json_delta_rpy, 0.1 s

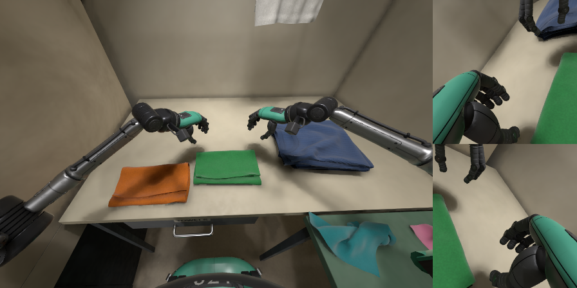R 532 -183 977, 19 17 -97, 72 65 26, 44, tips 15 17 125, 21 76 126, 4 77 125, -13 77 122, -27 79 109. L 530 39 968, 20 -18 -96, -71 65 -27, 44, tips 15 -18 124, 21 -76 125, 4 -76 125, -13 -77 122, -27 -79 109. Base. Head -3 41. Camera 119 -4 1343, 69 -4 -72, -5 -100 0

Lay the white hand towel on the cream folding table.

{"right": {"position": {"x": 4.9, "y": -1.2, "z": 6.6}, "rotation": {"roll": -1.5, "pitch": -1.8, "yaw": 3.0}, "grip": 0.49}, "left": {"position": {"x": 4.3, "y": 0.0, "z": 6.2}, "rotation": {"roll": 1.2, "pitch": -1.9, "yaw": -3.3}, "grip": 0.49, "index": {"index_x": 0.0, "index_y": -1.1, "index_z": 0.0}, "middle": {"middle_x": 0.0, "middle_y": -1.0, "middle_z": 0.0}}}
